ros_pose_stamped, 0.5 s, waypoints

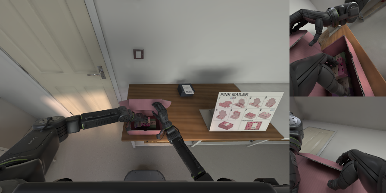R 482 -56 1047, 79 57 -21, 26 0 97, 51, tips 13 8 104, 18 71 105, 4 73 105, -10 77 102, -23 75 92. L 435 27 922, 1 -1 -100, -35 94 -1, 70, tips 13 2 104, 18 -80 105, 3 -81 105, -10 -81 102, -23 -80 90. Base. Head 0 49. Camera 128 0 1570, 66 0 -75, 0 -100 0
right_pose: {position: {x: 0.4823, y: -0.0557, z: 1.0471}, orientation: {x: 0.405, y: 0.665, z: 0.579, w: 0.242}}
right_gripper: {position: 0.0512}
right_thumb: {thumb_x: 0.0128, thumb_y: 0.0082, thumb_z: 0.1043}
right_index: {index_x: 0.0178, index_y: 0.0708, index_z: 0.1052}
right_middle: {middle_x: 0.0040, middle_y: 0.0731, middle_z: 0.1055}
right_ring: {ring_x: -0.0102, ring_y: 0.0771, ring_z: 0.1020}
right_little: {little_x: -0.0233, little_y: 0.0750, little_z: 0.0915}
left_pose: {position: {x: 0.4353, y: 0.0270, z: 0.9222}, orientation: {x: -0.176, y: 0.984, z: -0.006, w: 0.004}}
left_gripper: {position: 0.0699}
left_thumb: {thumb_x: 0.0127, thumb_y: 0.0017, thumb_z: 0.1044}
left_index: {index_x: 0.0178, index_y: -0.0805, index_z: 0.1051}
left_middle: {middle_x: 0.0035, middle_y: -0.0810, middle_z: 0.1051}
left_ring: {ring_x: -0.0103, ring_y: -0.0811, ring_z: 0.1023}
left_little: {little_x: -0.0229, little_y: -0.0797, little_z: 0.0899}
base: {forward: 0.0000, left: 0.0000, turn_left: 0.000}
head: {pan: -0.001, tilt: 0.852}

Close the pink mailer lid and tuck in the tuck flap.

right_pose: {position: {x: 0.4856, y: -0.0553, z: 1.0379}, orientation: {x: 0.411, y: 0.666, z: 0.576, w: 0.236}}
right_gripper: {position: 0.0484}
right_thumb: {thumb_x: 0.0129, thumb_y: 0.0075, thumb_z: 0.1047}
right_index: {index_x: 0.0172, index_y: 0.0711, index_z: 0.1054}
right_middle: {middle_x: 0.0037, middle_y: 0.0679, middle_z: 0.1054}
right_ring: {ring_x: -0.0106, ring_y: 0.0641, ring_z: 0.1013}
right_little: {little_x: -0.0231, little_y: 0.0707, little_z: 0.0917}
left_pose: {position: {x: 0.4349, y: 0.0278, z: 0.9184}, orientation: {x: -0.175, y: 0.985, z: 0.001, w: 0.000}}
left_gripper: {position: 0.0702}
left_thumb: {thumb_x: 0.0129, thumb_y: 0.0020, thumb_z: 0.1044}
left_index: {index_x: 0.0177, index_y: -0.0798, index_z: 0.1055}
left_middle: {middle_x: 0.0040, middle_y: -0.0811, middle_z: 0.1058}
left_ring: {ring_x: -0.0110, ring_y: -0.0814, ring_z: 0.1023}
left_little: {little_x: -0.0235, little_y: -0.0818, little_z: 0.0887}
base: {forward: 0.0000, left: 0.0001, turn_left: 0.000}
